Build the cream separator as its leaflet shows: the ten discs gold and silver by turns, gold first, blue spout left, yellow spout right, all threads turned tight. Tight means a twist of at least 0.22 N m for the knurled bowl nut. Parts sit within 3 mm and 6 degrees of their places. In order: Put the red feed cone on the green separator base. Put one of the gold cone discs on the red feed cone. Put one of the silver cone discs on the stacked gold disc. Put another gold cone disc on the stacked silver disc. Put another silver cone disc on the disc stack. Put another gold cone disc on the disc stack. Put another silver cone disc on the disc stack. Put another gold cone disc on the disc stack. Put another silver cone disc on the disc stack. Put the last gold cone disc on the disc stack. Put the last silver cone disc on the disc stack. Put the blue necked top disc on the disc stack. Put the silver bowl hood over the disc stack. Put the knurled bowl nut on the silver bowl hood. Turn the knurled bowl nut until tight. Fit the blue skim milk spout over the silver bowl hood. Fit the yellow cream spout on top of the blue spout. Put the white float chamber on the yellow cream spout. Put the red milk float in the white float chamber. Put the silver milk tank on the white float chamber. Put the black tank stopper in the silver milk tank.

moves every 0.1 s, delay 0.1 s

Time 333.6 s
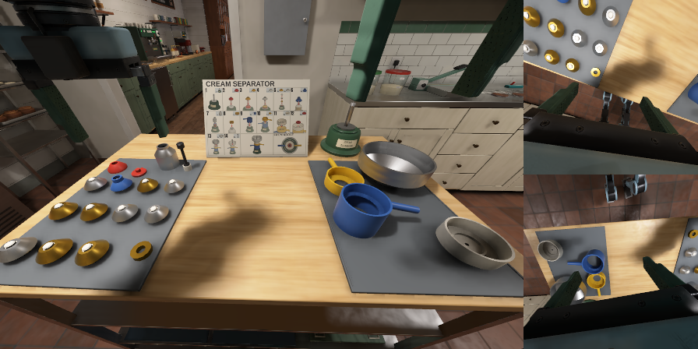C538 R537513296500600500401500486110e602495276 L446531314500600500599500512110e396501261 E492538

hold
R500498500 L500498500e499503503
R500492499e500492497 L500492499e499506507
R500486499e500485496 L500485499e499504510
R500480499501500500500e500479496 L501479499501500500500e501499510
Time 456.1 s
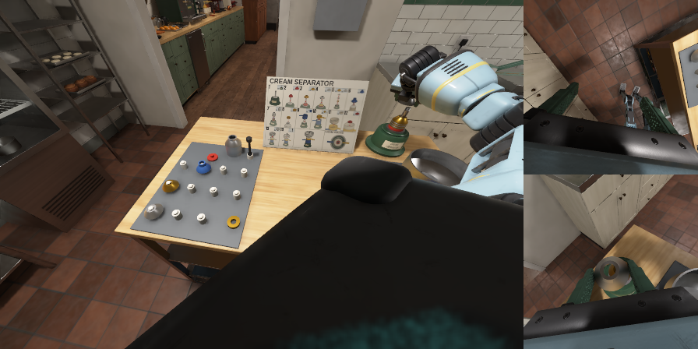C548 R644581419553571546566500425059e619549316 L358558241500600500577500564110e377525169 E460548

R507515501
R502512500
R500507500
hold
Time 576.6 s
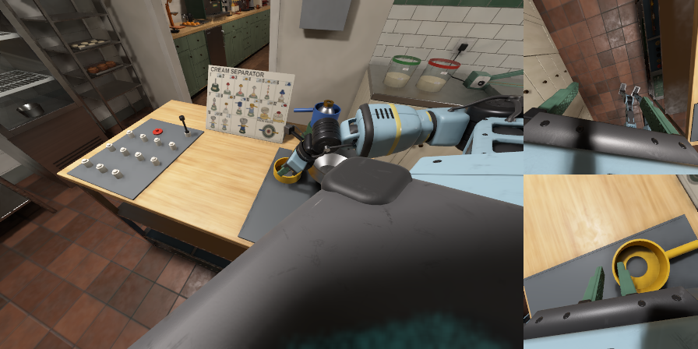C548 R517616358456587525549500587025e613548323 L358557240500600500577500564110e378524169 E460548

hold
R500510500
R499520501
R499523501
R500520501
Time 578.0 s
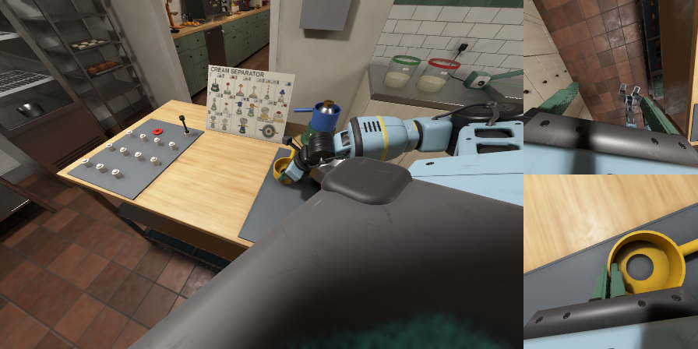C548 R517627359456587524550500587005e611552325 L358557240500600500577500564110e378524169 E460548

R500455501
R501448502500501500500
R502445504500502500500
R502446506500503500500
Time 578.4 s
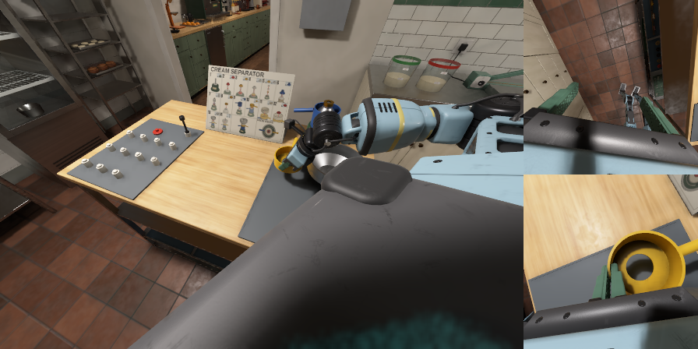C548 R517606359457587525550500586005e615545322 L358557240500600500577500564110e378524169 E460548

R503447509500505500500
R505447513501507500500
R508449519501511500500
R512453525500514500500
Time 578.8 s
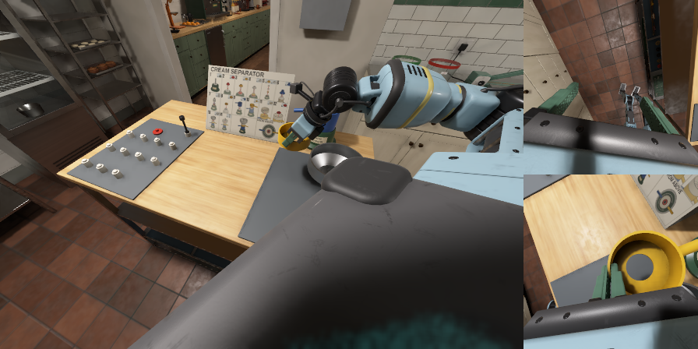C548 R519585362458587528556500583005e615544321 L358557240500600500577500564110e378524169 E460548

R517462534500520500500
R521474542500525500500
R524488548501528500500
R526498551501530499500
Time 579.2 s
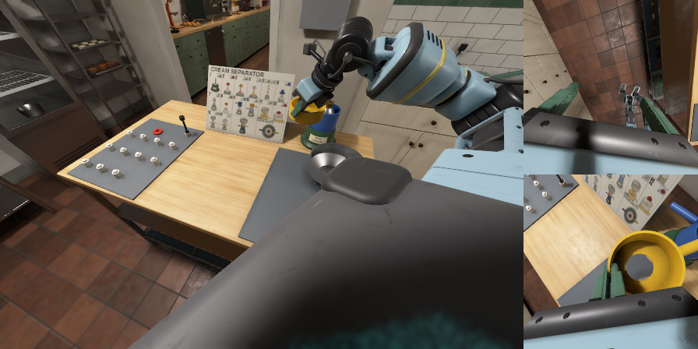C548 R526569376468587538577501563005e611545325 L358557240500600500577500564110e378524169 E460548

R528503552501531499500e485506513
R528504552501531500500e482505514
R528503551501531500500e478506516
R528504550501532499500
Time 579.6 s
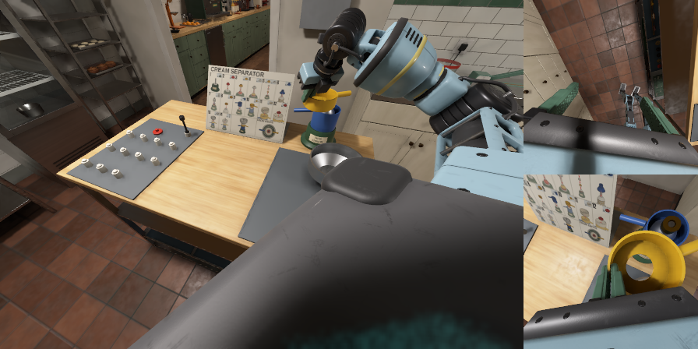C548 R538568398488587548597501523005e604548331 L358557240500600500577500564110e378524169 E460548

R528504550501532499500
R528504550502531499500
R526505546502529498500
R524507541501526498500
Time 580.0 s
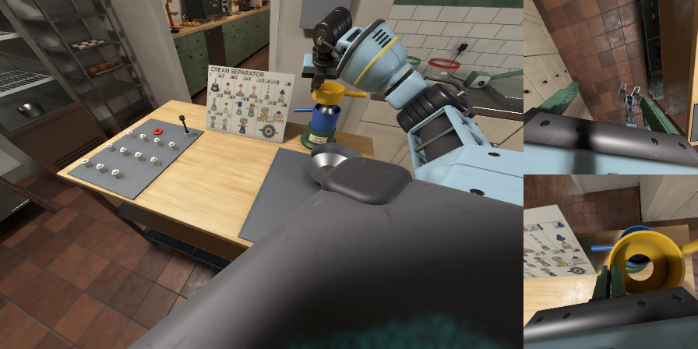C548 R550570420510587548597501477005e591550339 L358557240500600500577500564110e378524169 E460548

R519509532501521499500
R514511523501515499500
R508510513
R503508505501502499500
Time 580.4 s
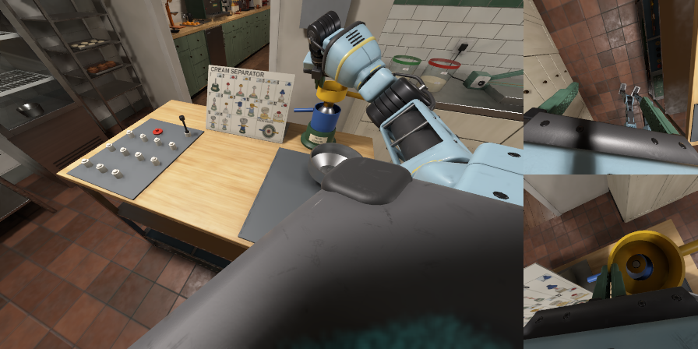C548 R558574434525587542585501447005e576550345 L358557240500600500577500564110e378524169 E460548

hold
hold
R500500500500500499500
hold
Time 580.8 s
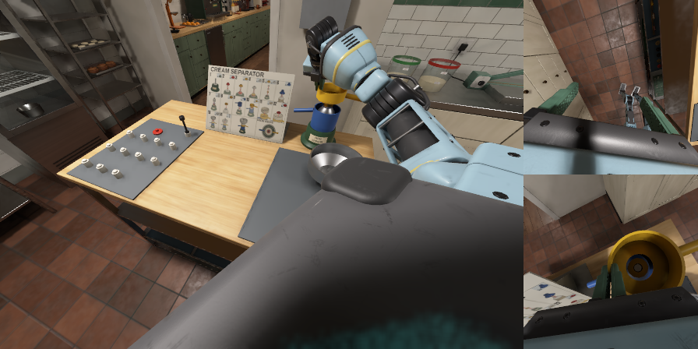C548 R558576435527587542584501446005e575550345 L358557240500600500577500564110e378524169 E460548

hold
hold
R501507499
R501514498500499500500
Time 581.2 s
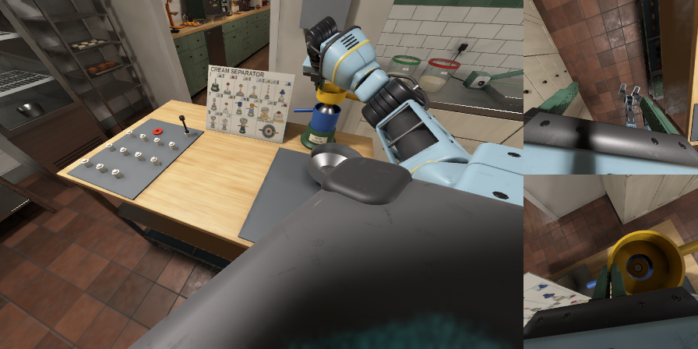C548 R558576435527587542584500445005e575550345 L358557240500600500577500564110e378524169 E460548

R501519499
R501518500
R500515500
R500511500
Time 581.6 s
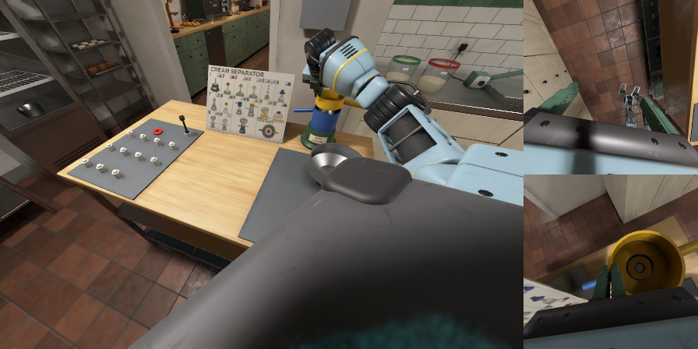C548 R559583435527587542584500446005e577553344 L358557240500600500577500564110e378524169 E460548

R499506500
R499503499
R499502499
R500502500
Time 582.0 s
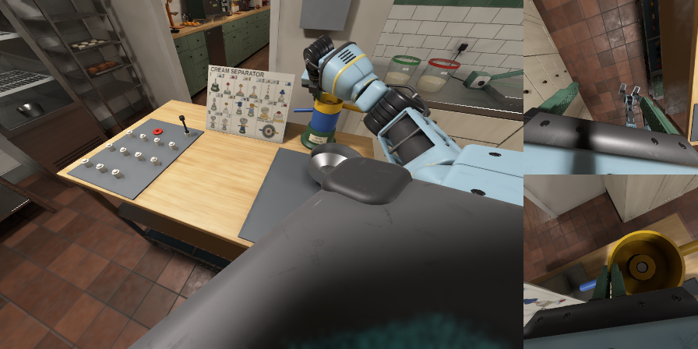C548 R558586435527587542584500446005e578555344 L358557240500600500577500564110e378524169 E460548

hold
hold
hold
R500500500500500500514
hold
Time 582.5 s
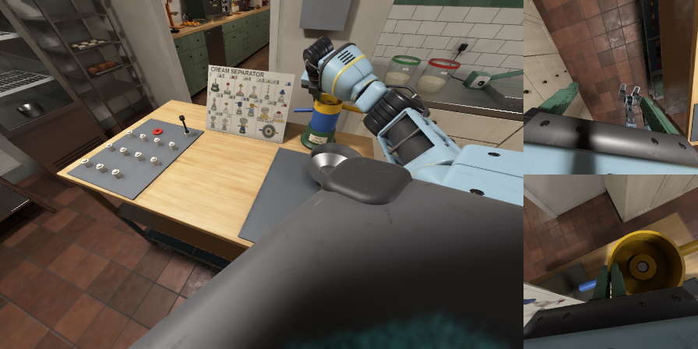C548 R559587435527587542584500446005e578555344 L358557240500600500577500564110e378524169 E460548

hold
hold
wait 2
R500486500
R500471499500499500506
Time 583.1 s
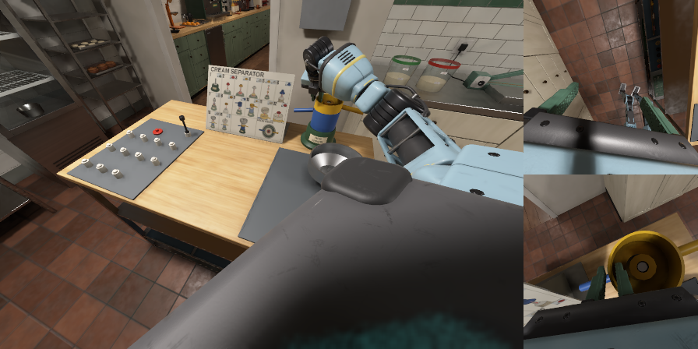C548 R559587435527587542584500446019e578555344 L358557240500600500577500564110e378524169 E460548

R498466494500495500500
R497472487501490499500
R497484478501481500500
R496496470501474500500
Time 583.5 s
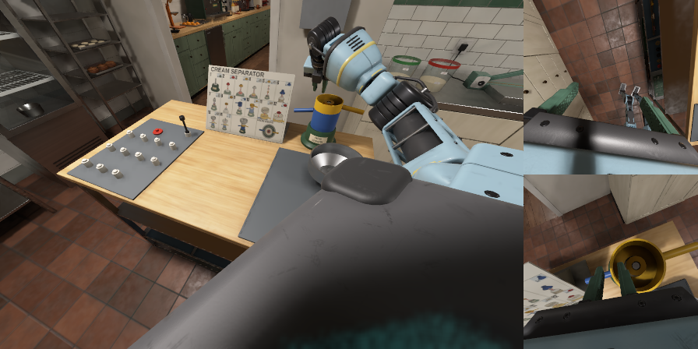C548 R558574432524586545588500453025e581551343 L358557240500600500577500564110e378524169 E460548

R494504463501469500500
R491511456501465500500
R490515452501462500500
R490517450501460500500
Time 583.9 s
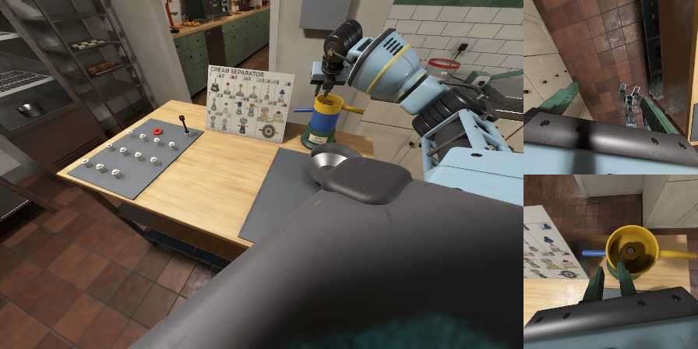C548 R555575417503585553600500495025e603550332 L358557240500600500577500564110e378524169 E460548

R491517449500460501500
R491518448500461501500e532474459
R491518448500461502500e525481463
R492518448500461502500e520486467
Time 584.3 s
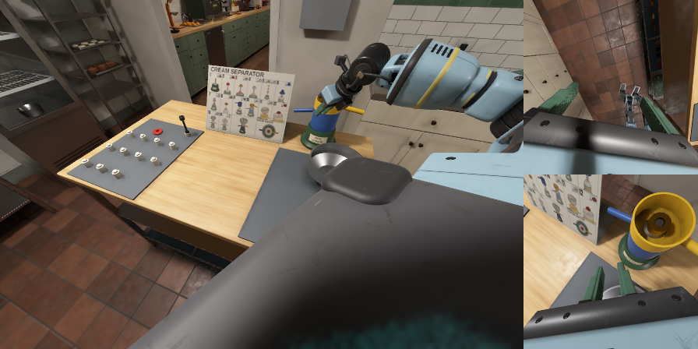C548 R552582395473584548586499551025e621538314 L358557240500600500577500564110e378524169 E460548

R493517448500461502500e515491473
R493518447500461502500
R493518446500461503500
R494518446500461503500
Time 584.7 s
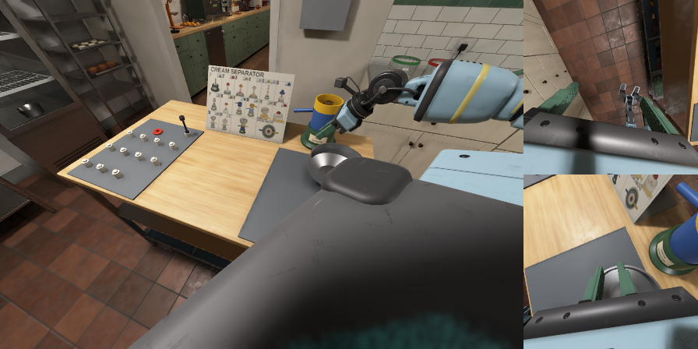C548 R548590372449582525544499590025e628534302 L358557240500600500577500564110e378524169 E460548

R495517445499461502500
R496517445499461502500
R497518445499460502500e501509501
R497518446498460502500e499510506
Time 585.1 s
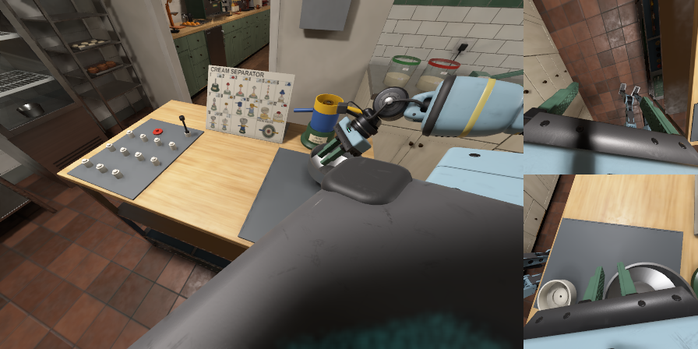C548 R546597349441580493488500599025e630535297 L358557240500600500577500564110e378524169 E460548

R498517446498461502500
R499518446498461502500
R500518447498461501500
R501520449498462501500
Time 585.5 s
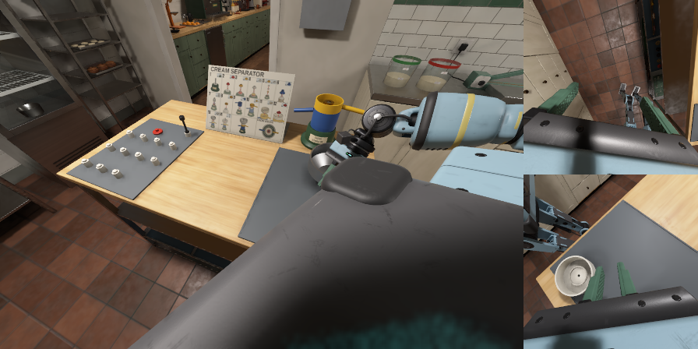C548 R545604325453578460435499576025e629538301 L358557240500600500577500564110e378524169 E460548

R501520457498468501500
R502519469498477500500
R502515482499487500500
R500510493500495500500
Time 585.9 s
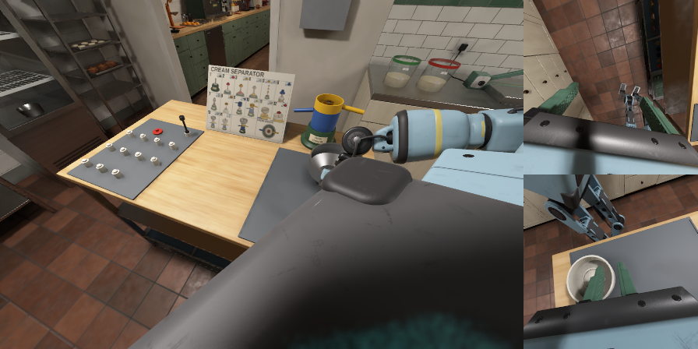C548 R546613306476577441407500538025e624541309 L358557240500600500577500564110e378524169 E460548

R500505499
R500502501
hold
hold
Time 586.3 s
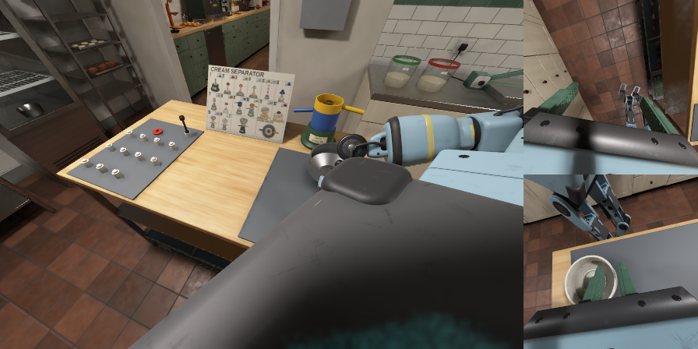C548 R546616305478577440406500534025e623542311 L358557240500600500577500564110e378524169 E460548

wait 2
R500510500
R499520500
R499522500
R499520500
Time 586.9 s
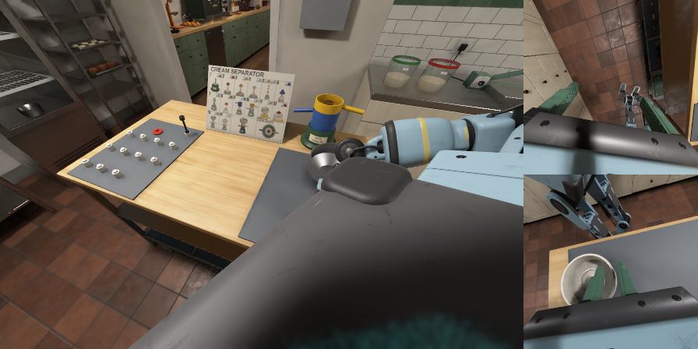C548 R546620305478577439406500534025e622543313 L358557240500600500577500564110e378524169 E460548

R499513500
R500507500500500500476
hold
R500501500
